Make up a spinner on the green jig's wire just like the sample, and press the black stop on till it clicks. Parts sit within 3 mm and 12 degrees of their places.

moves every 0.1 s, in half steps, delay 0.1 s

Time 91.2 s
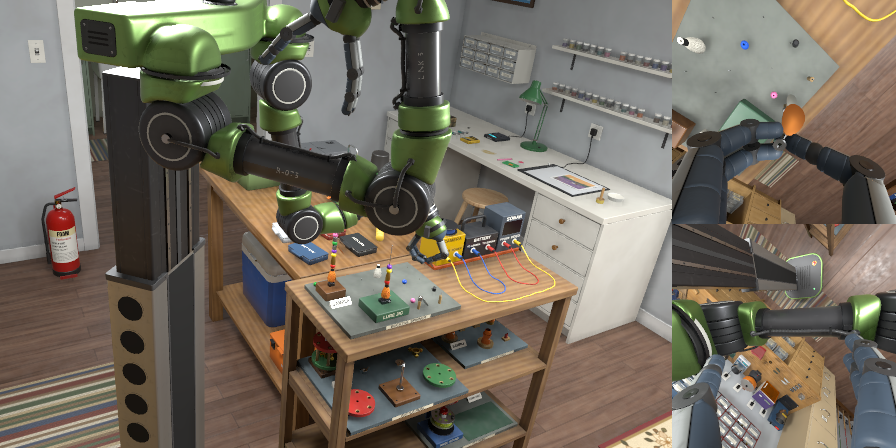C525 R492549482464593508589537474126t500425645i512574647m488574647e527590469 L578706636501600500589499455001t500509629i512491631m488492630e482670608

L419408472
L411426470
L405446470
L415476474
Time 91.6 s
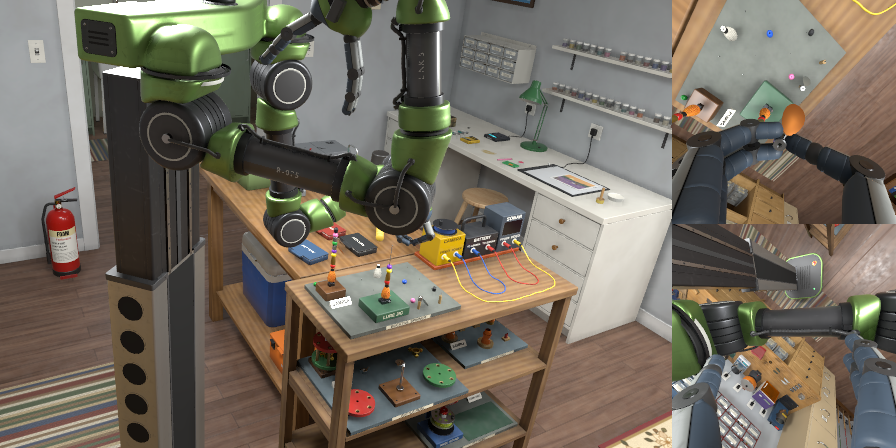C525 R492549482464593508589537474126t500425645i512574647m488574647e527590469 L564692631501600500589499455001t500509629i512491631m488492630e473672604

L433498478
L460508487
L480506493t500499499
hold
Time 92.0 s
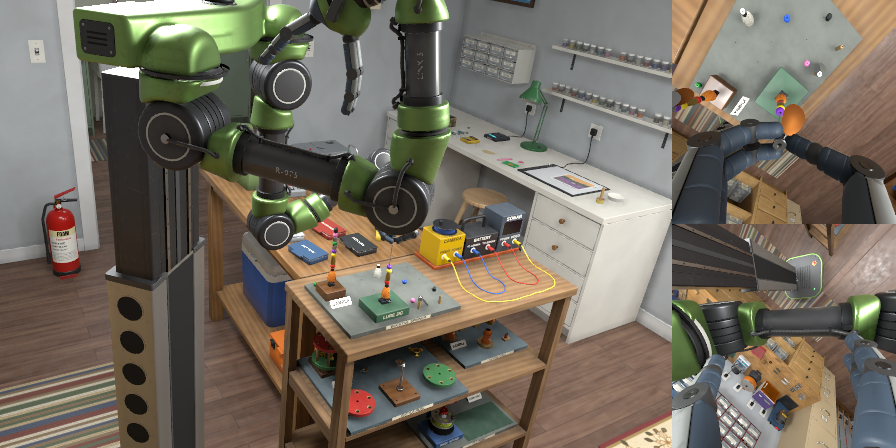C525 R492549482464593508589537474126t500425645i512574647m488574647e527590469 L555691629501600500589499455001t500509629i512491631m488492630e466672600

hold
Lm500500501
L496502498502502500500
L494504498508506500500
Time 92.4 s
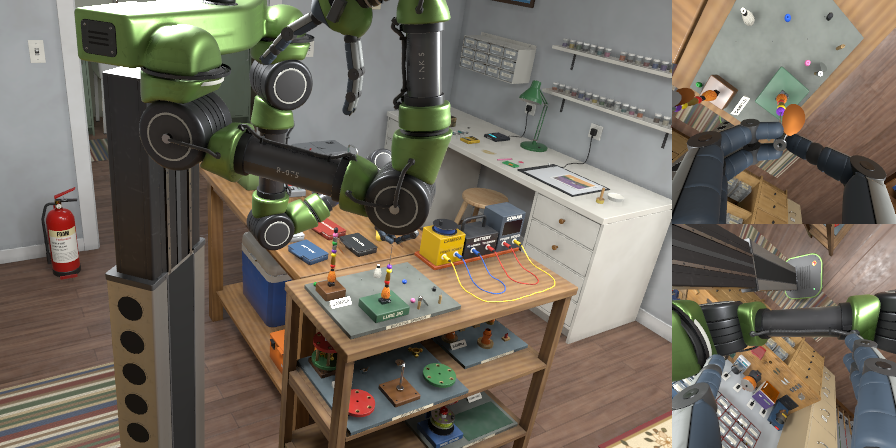C525 R492549483464593508589537474126t500425645i512574647m488574647e527590469 L555691629500600500589500455001t500510629i512491631m488492631e466672600

L494508498516508498500
L494512496514508498500
L494514496
L496516498
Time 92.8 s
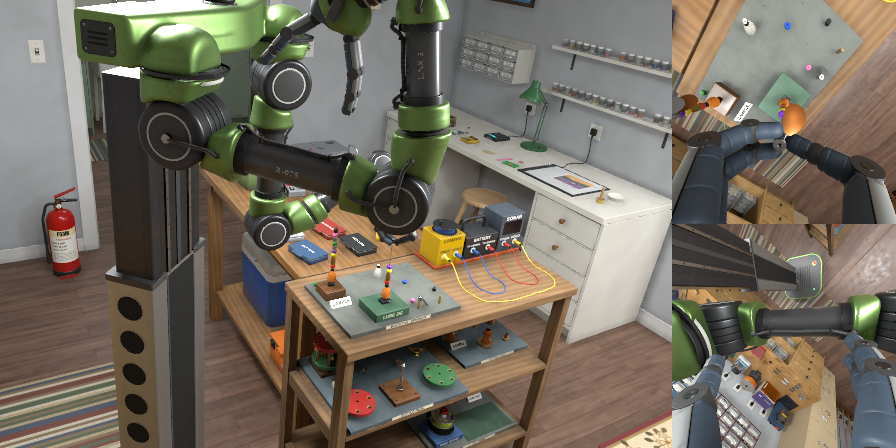C525 R492549482464593508589537474126t500425645i512574647m488574647e527590469 L555693629501600507587503451001t500510629i512491631m488492631e464672599

L496518500
L496520500
L496524498
L496532498
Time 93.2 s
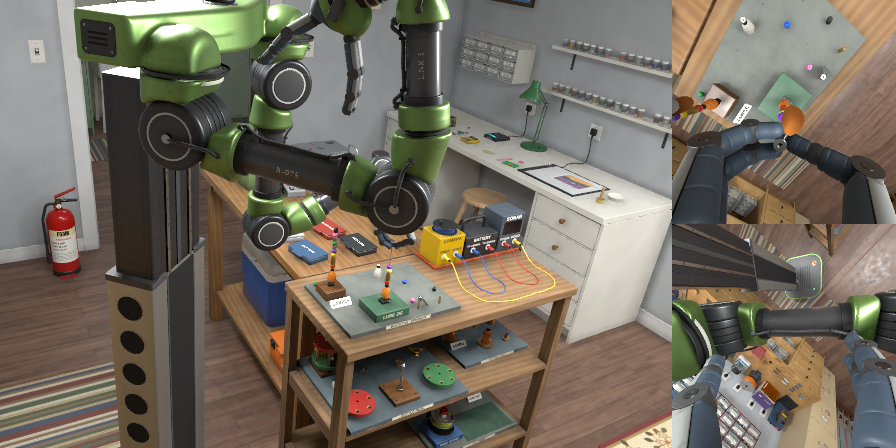C525 R492549482464593508589537474126t500425645i512574647m488574647e527590469 L555696629501600507587503451001t500510629i512491631m488492631e462672599

L496542498
L496554500
L498560500
L496554500
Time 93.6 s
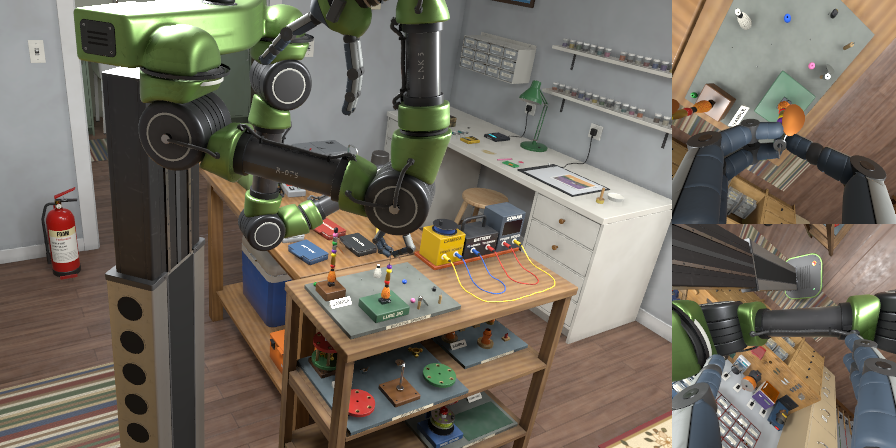C525 R492549482464593508589537474126t500425645i512574647m488574647e527590469 L555705629501600507587503451001t500510629i512491631m488492631e460671597

L496542498
L496526498t500499500m500501498
hold
hold
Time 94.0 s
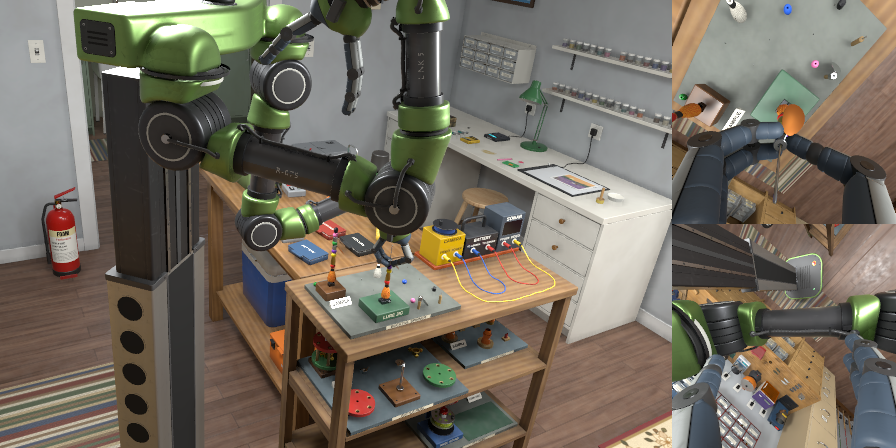C525 R492549482464593508589537474126t500425645i512574647m488574647e527590469 L555710629501600507587503451001t500510629i512491631m488492630e458671597

hold
Li500502499m500500501
Lt500499500i500501500m500500501
Lt500501500i500499500m500499500
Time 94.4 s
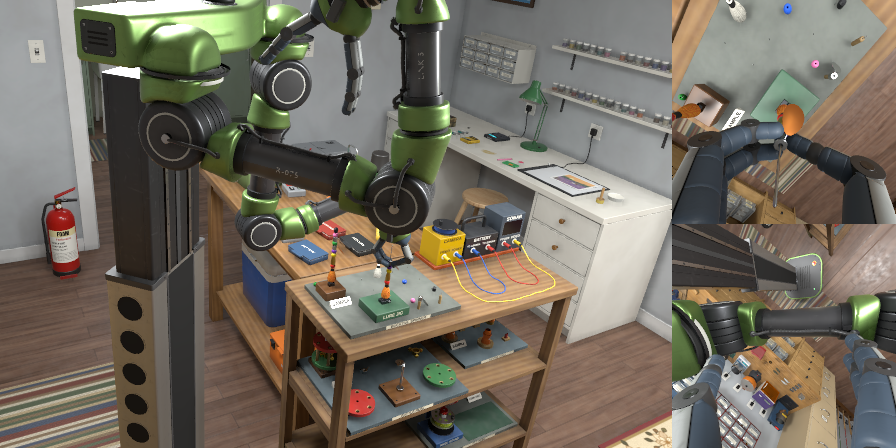C525 R492549482464593508589537474126t500425645i512574647m488574647e527590469 L555710629501600507587503451002t500510630i512491631m488492630e458671597

Lt500502500i500498500m500498500
Lt500504500i500496500m500496500
Lt500505500i500495500m500495500
Lt500509500i500491500m500488500
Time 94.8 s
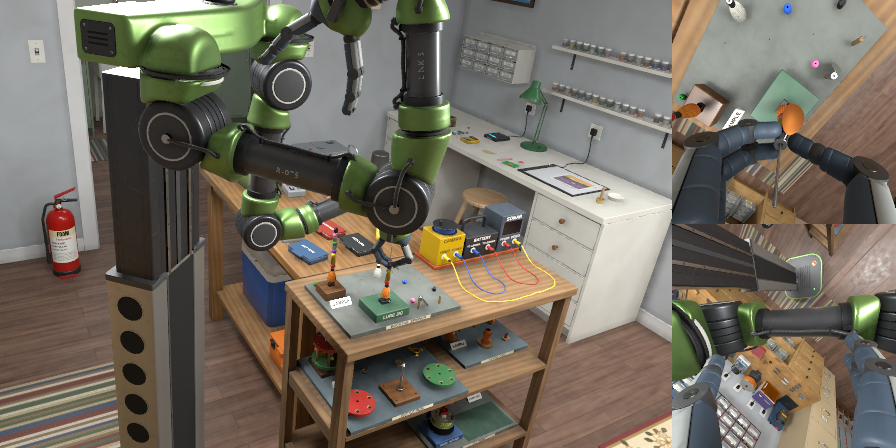C525 R492549482464593508589537474126t500425645i512574647m488574647e527590469 L555710629501600507587503451009t500514630i512487631m488489630e458671597

Lm500491500
hold
hold
hold
hold
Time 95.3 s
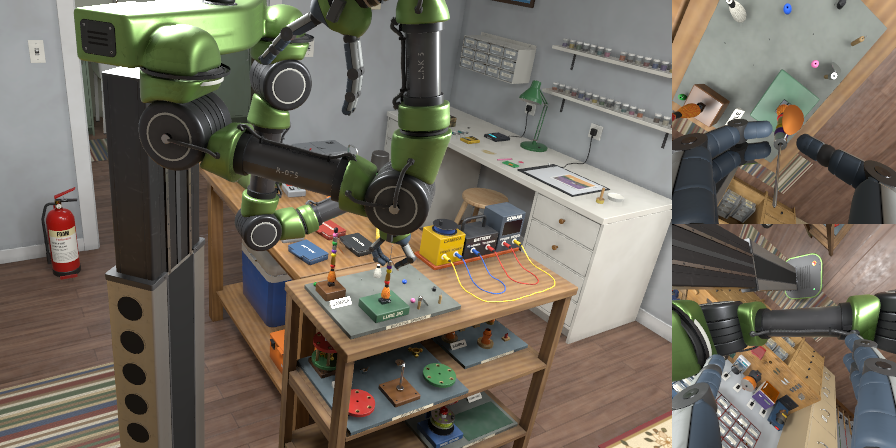C525 R492549482464593508589537474126t500425645i512574647m488574647e527590469 L555710629501600507587503451024t500521630i512480631m488480630e458671597

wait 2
L496498500
L494482500
L492462502
L492442502
L494430502
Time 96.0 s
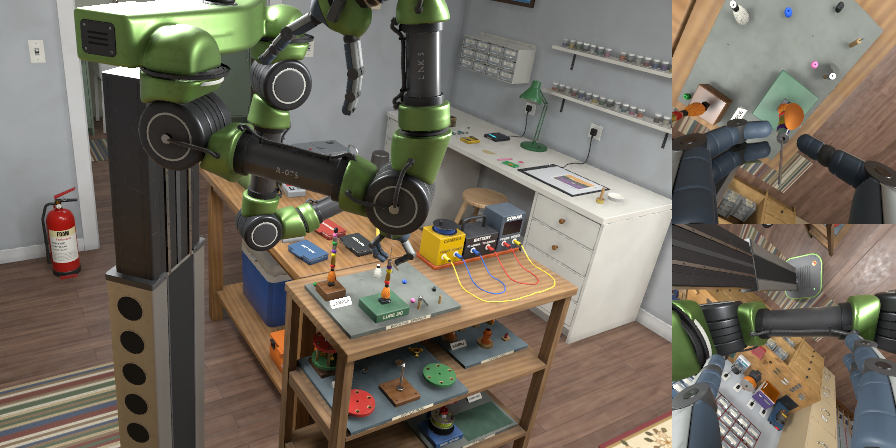C525 R492549482464593508589537474126t500425645i512574647m488574647e527590469 L554705629501600507587503451024t500521630i512480631m488480630e459671597

L496420500
L494422508500496500500
L487450540496488502500
L476488575494478502500
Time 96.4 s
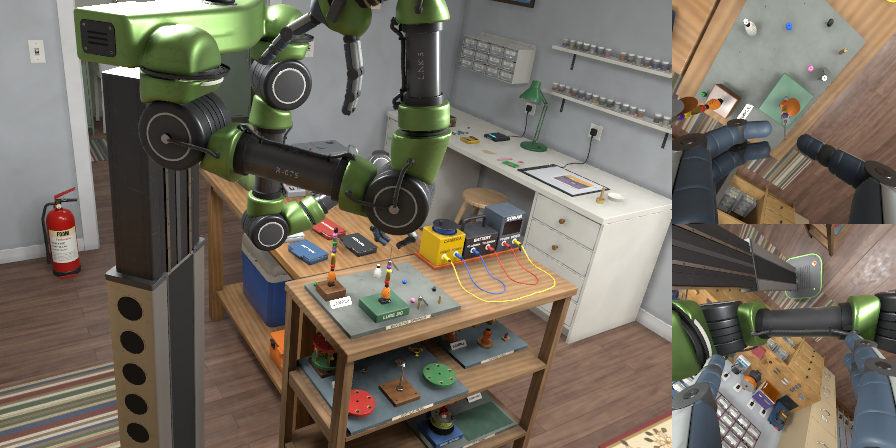C525 R492549482464593508589537474126t500425645i512574647m488574647e527590469 L554692631501600507588502453024t500521630i512480631m488480630e464672599

L465526599492472504500
L457548605492468504500
L447562599492468504500
L440568590492468502500
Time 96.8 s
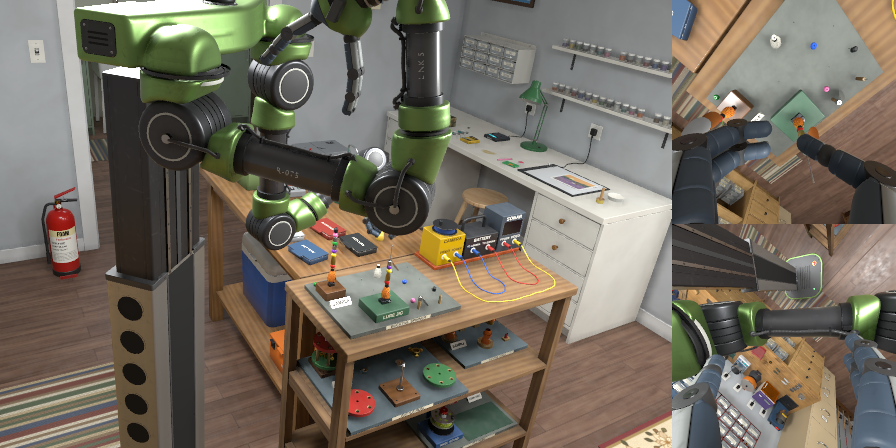C525 R492549483464593508589537474126t500425645i512574647m488574647e527590469 L548698649498600501595502470024t500521630i512480631m488480630e466672600

L432574578492468502500
L426578568492468502500
L420582558492468502500
L417584550490468500500
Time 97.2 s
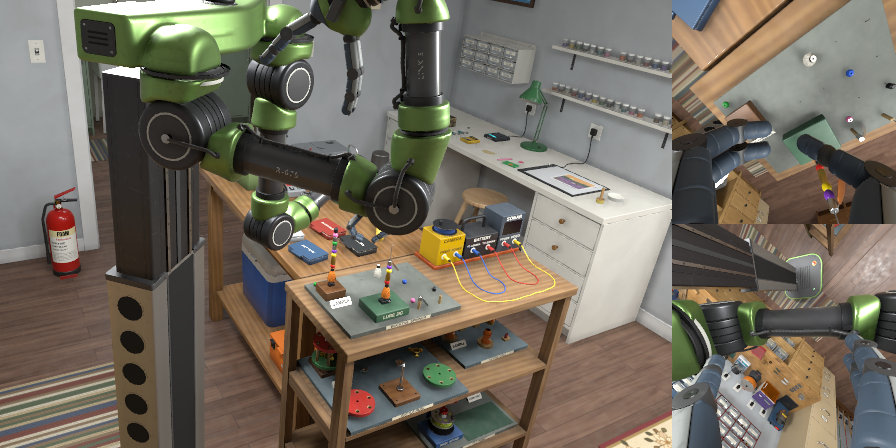C525 R492549482464593508589537474126t500425645i512574647m488574647e527590469 L536711662498600494599502489024t500521630i512480631m488480630e465672598

L413586538492468500500
L407586522492468500500
L406584500494468500500
L405582480494470500500
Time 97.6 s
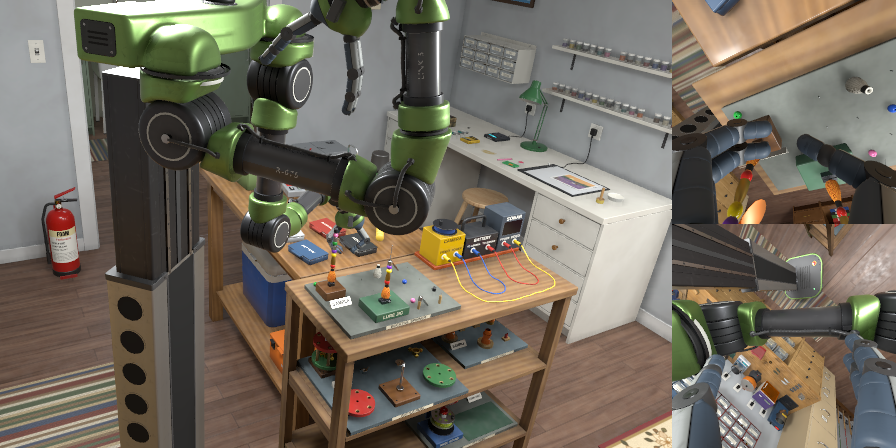C525 R492549483464593508589537474126t500425645i512574647m488574647e527590469 L521726666500599488600501508024t500521630i512480631m488480630e463671592

L409578460496470498500
L415574450498472498500
L431562450500478498500
L451550461502484500500
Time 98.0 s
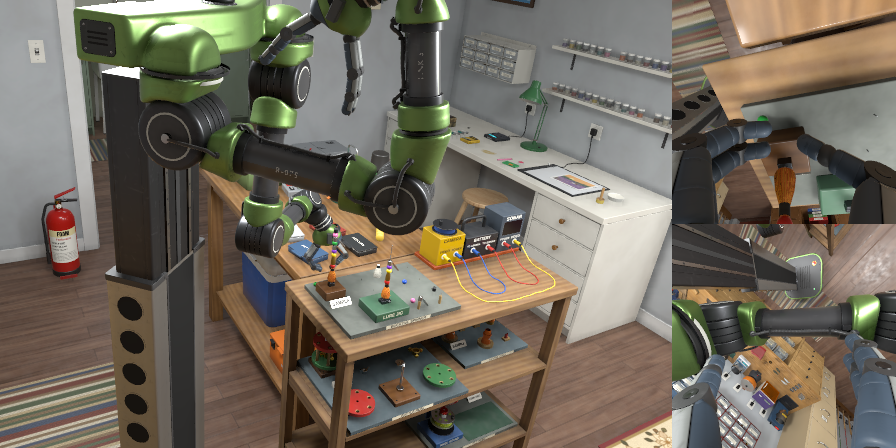C525 R492549482464593508589537474126t500425645i512574647m488574647e527590469 L506739659504599486597500525024t500521630i512480631m488480630e461669579

L471530477
hold
hold
hold
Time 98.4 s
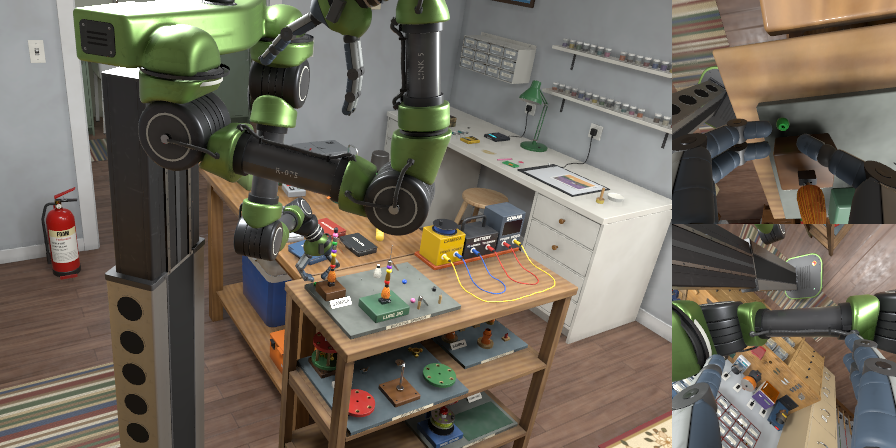C525 R492549482464593508589537474126t500425645i512574647m488574647e527590470 L503743656504599487596500529024t500521630i512480631m488480630e461668575

hold
L494514500498500500500
L494526502
L494534502
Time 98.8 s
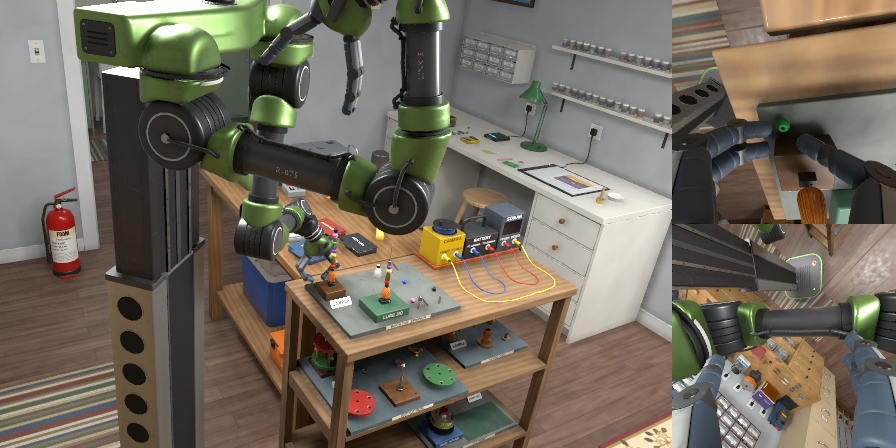C525 R492549482464593508589537474126t500425645i512574647m488574647e527590469 L503745656504599487596500529024t500521630i512480631m488480630e462668576

L496534502
hold
L496512500
hold
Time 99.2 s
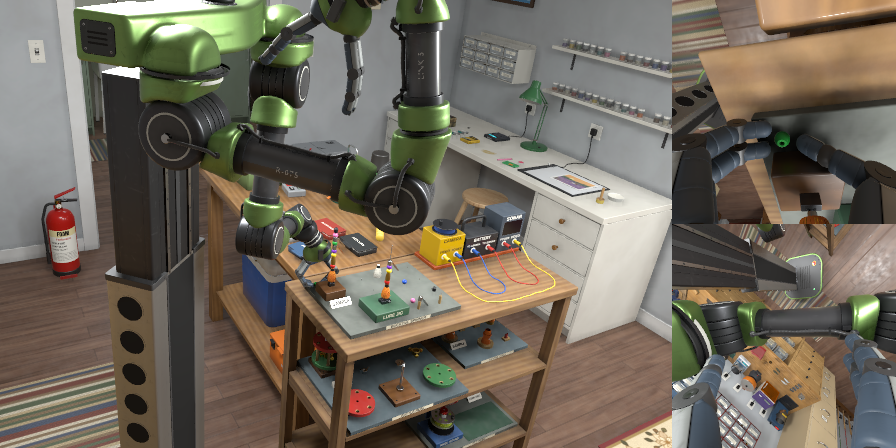C525 R492549482464593508589537474126t500425645i512574647m488574647e527590469 L503749657504599486596500529024t500521629i512480630m488480630e462669577

hold
hold
Lt500496500i500504500m500504500
Li500505500m500505500
Lt500495500
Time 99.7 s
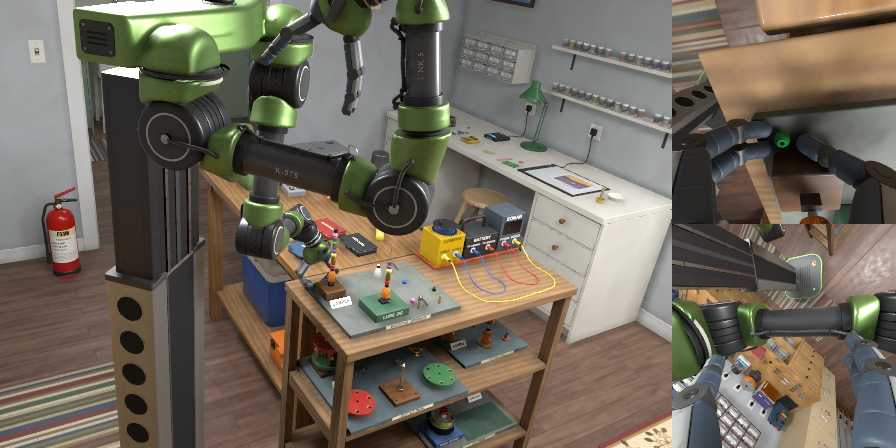C525 R492549482464593508589537474126t500425645i512574647m488574647e527590470 L503749657504599487596500529021t500520629i512481630m488482630e462669577

Lt500496500i500505500m500505500
Lt500496500i500505500m500505500
Lt500496500m500505500
Lt500496500i500505500m500505500
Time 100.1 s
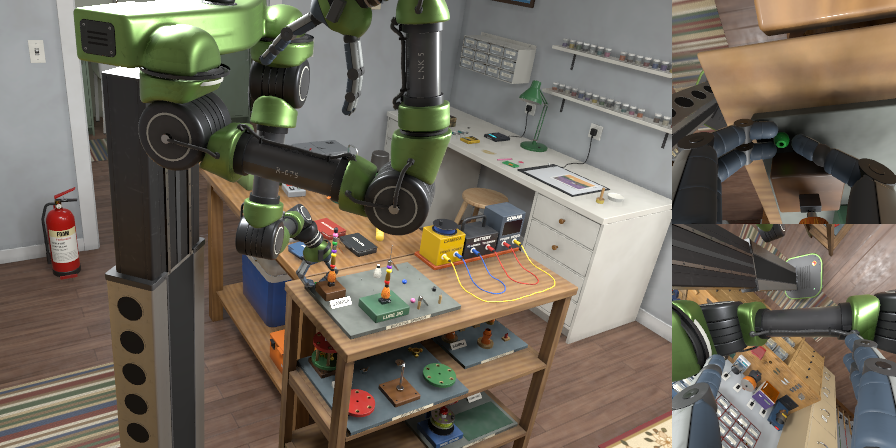C525 R492549482464593508589537474126t500425645i512574647m488574647e527590470 L503749657504599487596500529011t500515629i512487630m488487630e462669577

Lt500496500i500504500m500505500
Lt500496501i500504501m500505500
Lt500500501i500500501m500501500
Lt500499499i500501499m500501499
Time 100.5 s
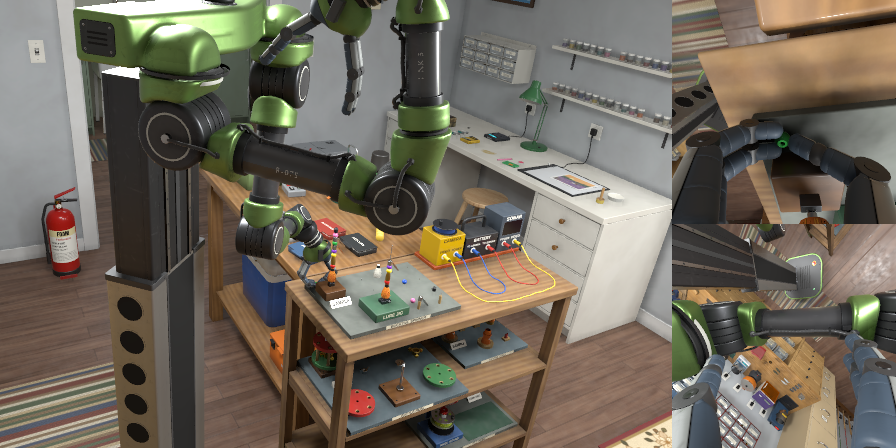C525 R492549482464593508589537474126t500425645i512574647m488574647e527590470 L503749657504599487596500529004t500512630i512491631m488491631e462669577

Lt500498498m500501498
L496502498t500497499i500502499m500503499
L498486502t500497499
L504466508498502500500
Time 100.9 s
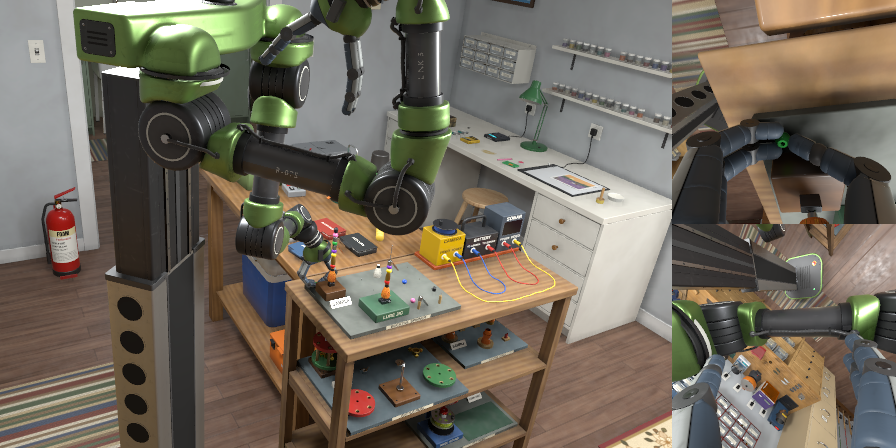C525 R492549482464593508589537474126t500425645i512574647m488574647e527590470 L503749657504599487596500529004t500512629i512491630m488491631e462669577

L521442527498508500500
L543428543498514500500
L563418550496518500500
L573414546496518500500
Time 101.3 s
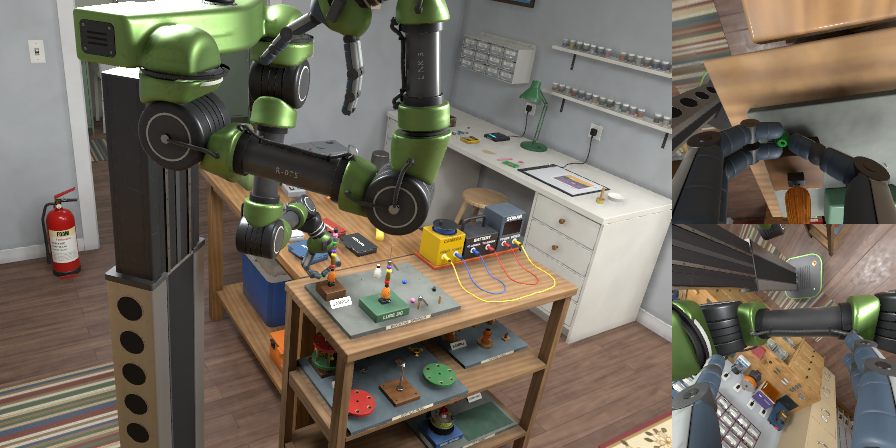C525 R492549482464593508589537474126t500425645i512574647m488574647e527590469 L508739662503599486597501524004t500512629i512491630m488492631e462670584

L579410532496520500500
L582410512498520500500
L584410490500518500500
L583412472500518498500
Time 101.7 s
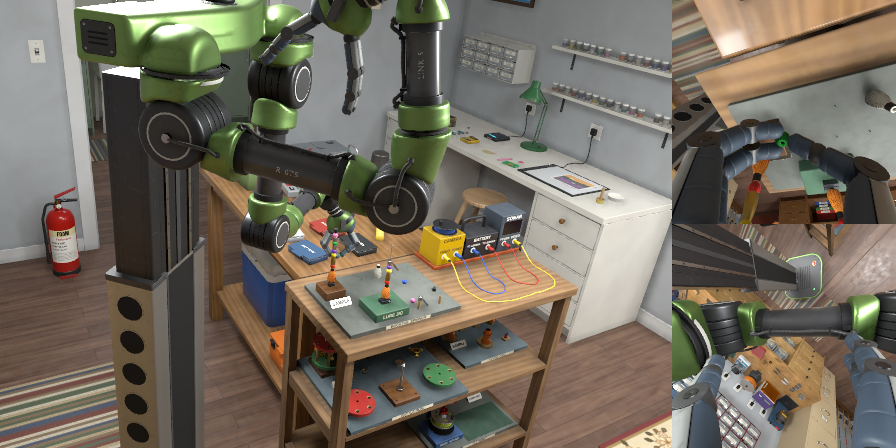C525 R492549483464593508589537474126t500425645i512574647m488574647e527590469 L523723667500599484599502512004t500512629i512491630m488492631e465672595

L579412456500518498500
L571414444500518498500
L566418432502518498500
L558424421500518498500
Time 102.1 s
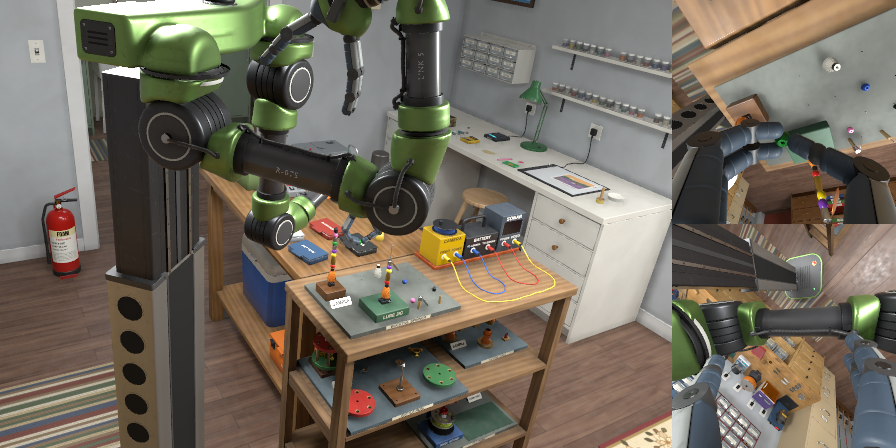C525 R492549482464593508589537474126t500425645i512574647m488574647e527590469 L537707659499599485600501501004t500512629i512491630m488492631e466672599

L550430409500518498500
L547436401500518498500
L545446395500518498500
L541456397500516498500
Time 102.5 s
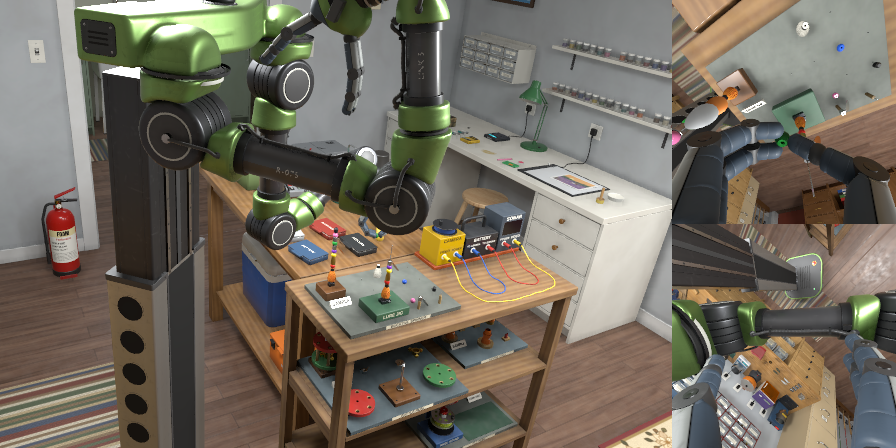C525 R492549483464593508589537474126t500425645i512574647m488574647e527590469 L547695644498599486599501490004t500512629i512491630m488492631e466672600

L534472411500514498500
L524486433500510498500
L513498460
hold
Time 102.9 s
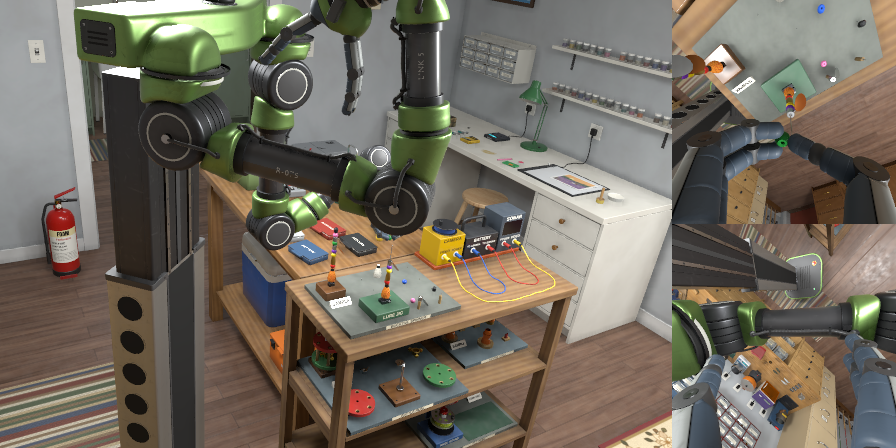C525 R492549482464593508589537474126t500425645i512574647m488574647e527590469 L553690629497599487598500482004t500512629i512491630m488492631e466672600

L498502494
hold
hold
L500504500498500502500
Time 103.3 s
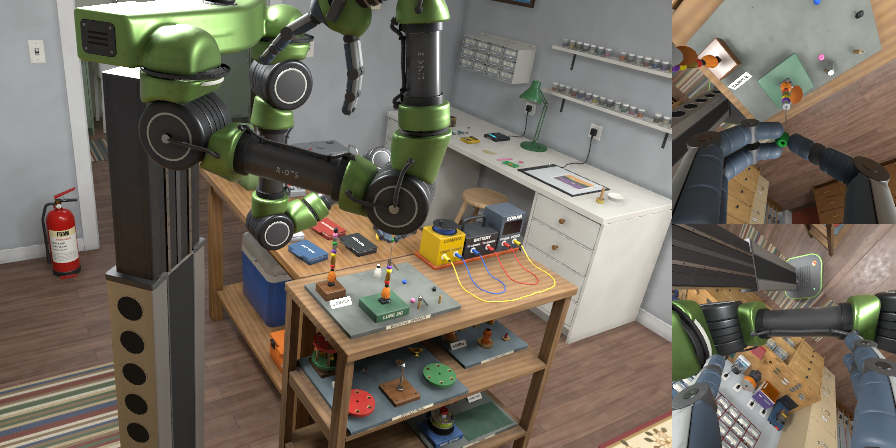C525 R492549483464593508589537474126t500425645i512574647m488574647e527590469 L553690628497599486598500482004t500512629i512491630m488492631e466672600

L502506504498500504500
L504510504
L502510502
L498514500
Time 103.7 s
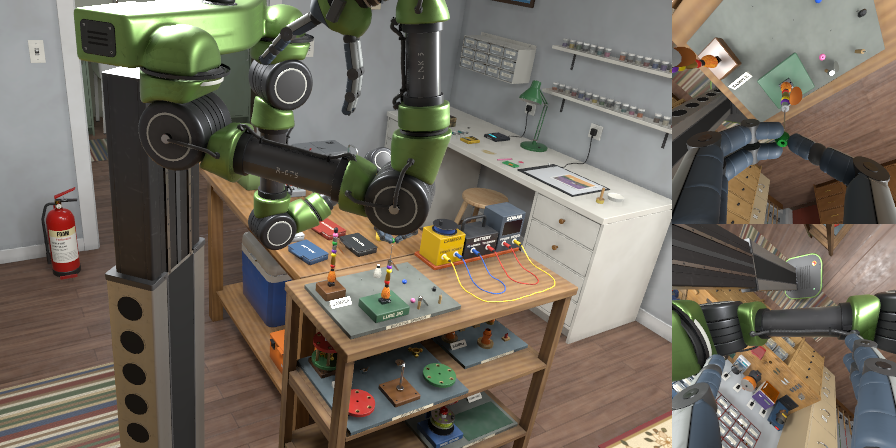C525 R492549482464593508589537474126t500425645i512574647m488574647e527590469 L554692629496599485598502482004t500512629i512491630m488492631e467672601

L496516500
L496520498
L496524498
L496538498
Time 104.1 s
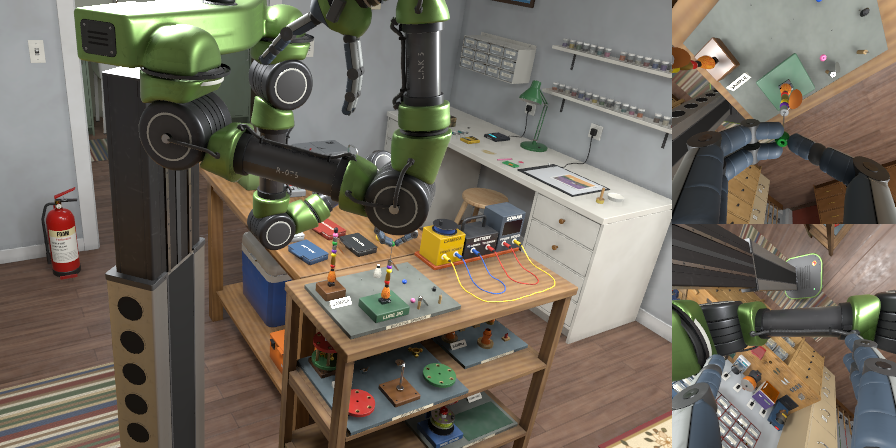C525 R492549482464593508589537474126t500425645i512574647m488574647e527590469 L554695629496599485598502482003t500512629i512491630m488492631e466672600

L496550498
L496554498
L496548498
L496532500
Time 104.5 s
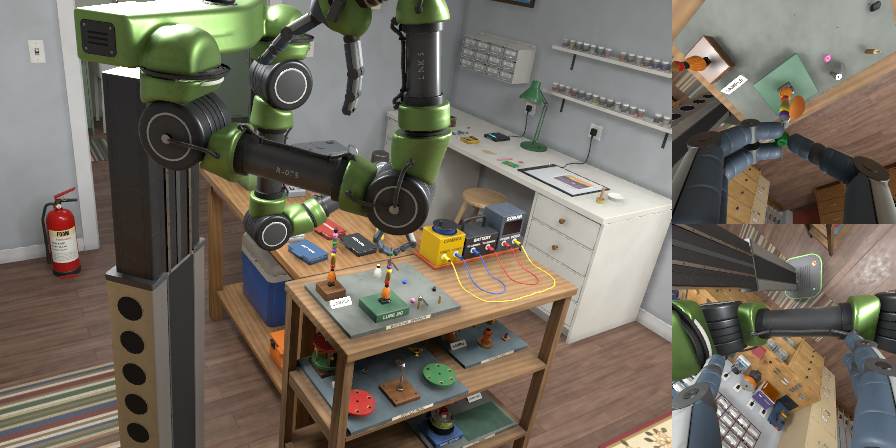C525 R492549482464593508589537474126t500425645i512574647m488574647e527590469 L554703629495599485598502482003t500512629i512491630m488492631e464672599

hold
hold
hold
Lt500498499m500502498
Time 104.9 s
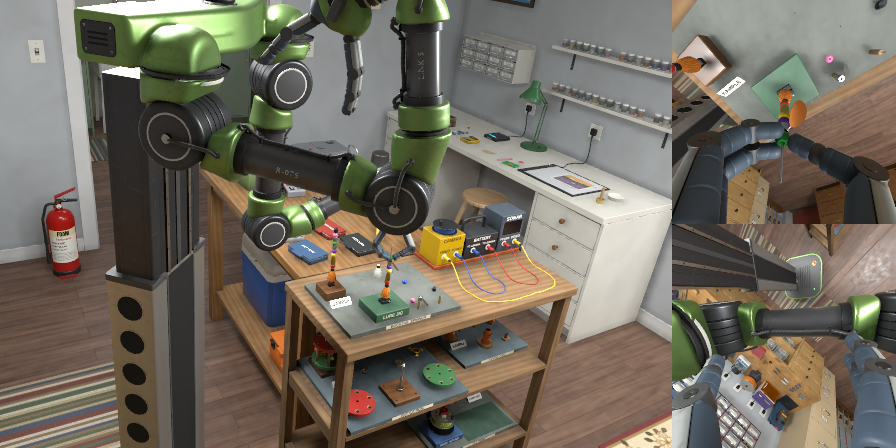C525 R492549482464593508589537474126t500425645i512574647m488574647e527590469 L554705629496599485598502482003t500512629i512491630m488492631e463672598

Lt500499500i500501500m500501500
Lt500501500i500499500m500499500
Lt500502500i500498500m500498500
Lt500504500i500496500m500496500
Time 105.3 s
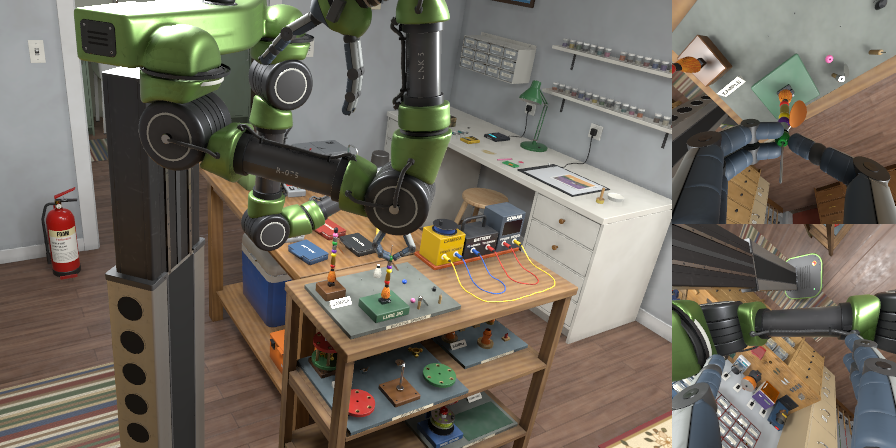C525 R492549482464593508589537474126t500425645i512574647m488574647e527590469 L554705629496599485598502482006t500513629i512490630m488491631e463672598

Lt500505500i500495500m500495500
Lt500507500i500491500m500490500
Lt500504500i500493500
Lm500495499
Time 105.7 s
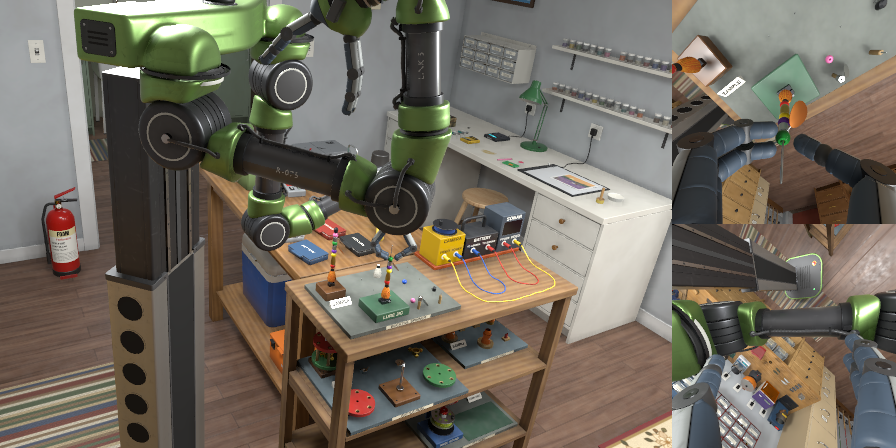C525 R492549482464593508589537474126t500425645i512574647m488574647e527590469 L554705629496599485598502482020t500520629i512483630m488482631e463672598

Lt500501500
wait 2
L496496498
L496480498
L496458498
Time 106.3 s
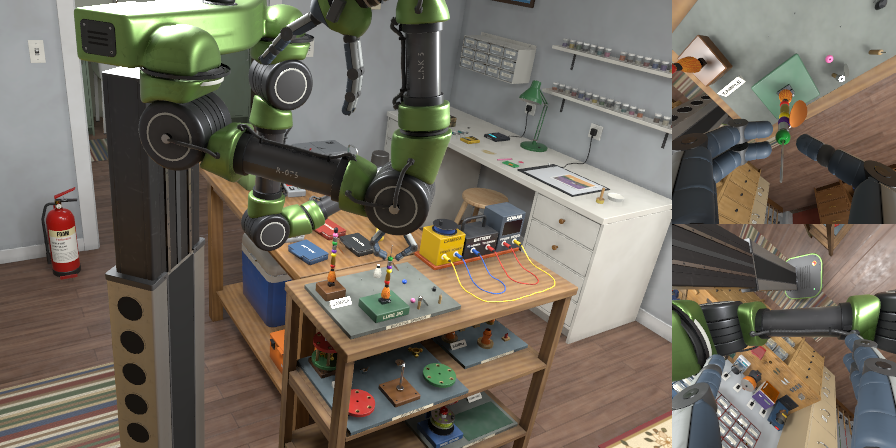C525 R492549482464593508589537474126t500425645i512574647m488574647e527590469 L554704629496599485598502482023t500521629i512481631m488481630e463672598

L496436498
L500428502500502500500
L526438517502508500500
L553464531506516500500
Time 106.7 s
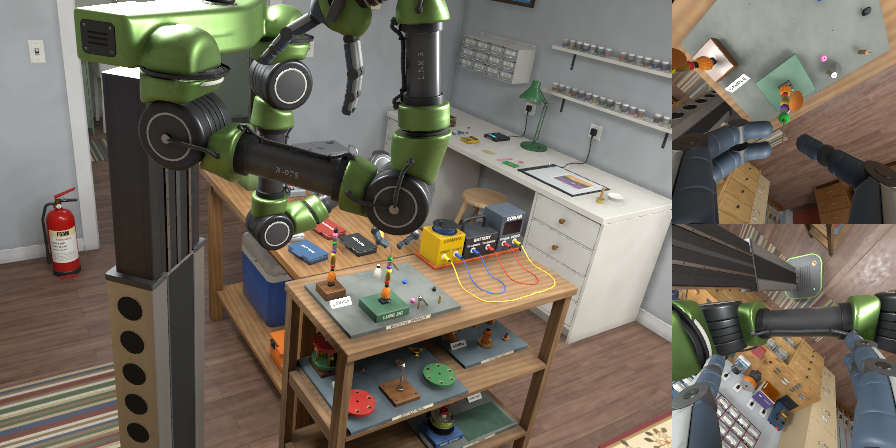C525 R492549482464593508589537474126t500425645i512574647m488574647e527590469 L555693630496599486598501480023t500521629i512481631m488481630e468672601

L571512534508524498500
L575556524510526496500
L568592510508526494500
L560606502508524494500
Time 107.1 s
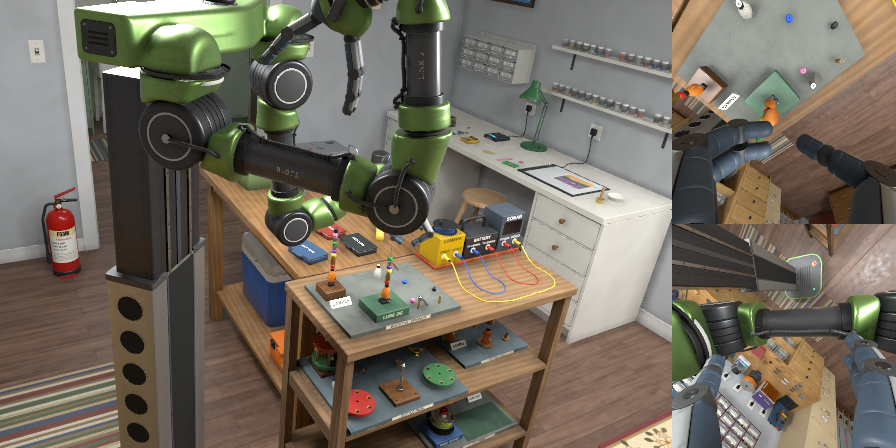C525 R493549483464593508589537474126t500425645i512574647m488574647e527590469 L569699635495600491594502466023t500521629i512481631m488481630e479671607

L554614495508522494500
L552614495508522492500
L546616493508522492500
L536616491508520492500
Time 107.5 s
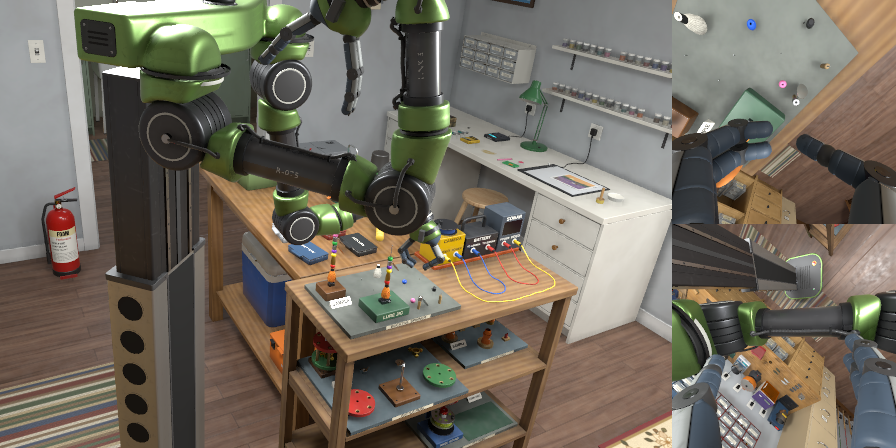C525 R492549482464593508589537474126t500425645i512574647m488574647e527590469 L579719635497600496589501454023t500521629i512481631m488481630e483670608

L522602491506516492500
L510580492
L500546496502504496500
hold
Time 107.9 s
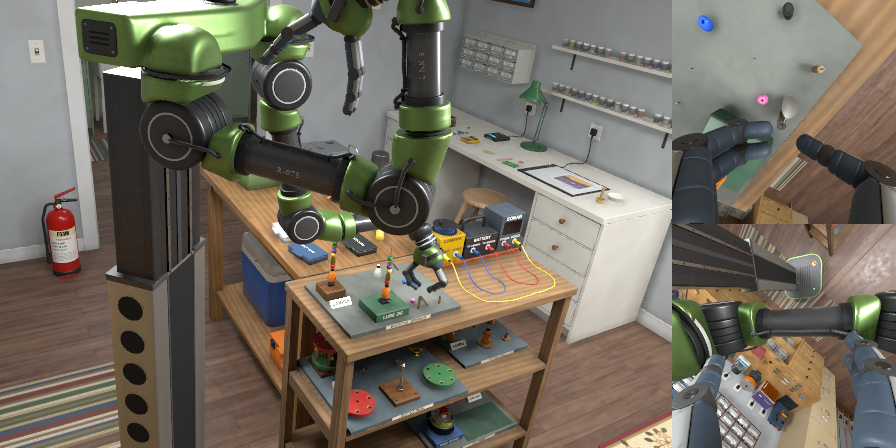C525 R492549483464593508589537474126t500425645i512574647m488574647e527590469 L582734634500600499585500447023t500521629i512481631m488481630e485670608

L496504498
L496502498
hold
L498504498
